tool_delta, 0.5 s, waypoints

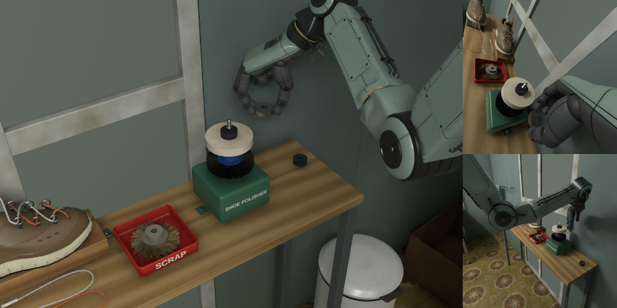R 57 612 961, 1 100 1, -97 0 23, 36, tips 20 27 149, 31 81 150, 8 83 150, -13 52 68. Camera 827, -1 61 79, 100 2 0

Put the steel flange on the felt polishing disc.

R565557466499501501485t500513497i499494499m500494499r500500500
